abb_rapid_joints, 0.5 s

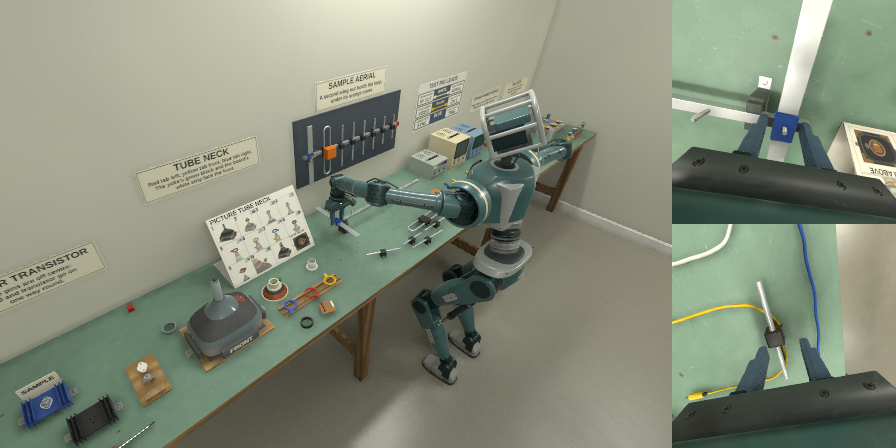R joints 82 105 -104 98 -91 68 -94, 264 -587 53, 0 -1 -100, -100 4 0, 44. L joints 99 44 -121 64 -73 71 15, 565 373 92, 0 1 -100, 2 100 1, 44. Torso joints 353. Base. Camera -446 1325 1113, 58 -55 -60, -68 -74 1
T_ROB_R: MoveAbsJ [81.6,104.8,-103.5,98.4,-91.4,68.3,-94.1], vmax, fine, tool0;
T_ROB_R: g_MoveTo 43.5;
T_ROB_L: MoveAbsJ [99.0,43.7,-121.4,64.3,-73.0,70.6,14.8], vmax, fine, tool0;
T_ROB_L: g_MoveTo 44.1;
Set_torso [352.8];
Set_base [0.0,0.0,0.0];

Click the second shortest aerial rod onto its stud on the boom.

T_ROB_R: MoveAbsJ [81.5,103.2,-103.2,94.9,-90.3,68.4,-96.1], vmax, fine, tool0;
T_ROB_L: MoveAbsJ [105.5,53.0,-120.8,81.8,-77.6,73.2,1.6], vmax, fine, tool0;
T_ROB_L: g_MoveTo 44.2;
Set_base [0.1,0.1,0.0];
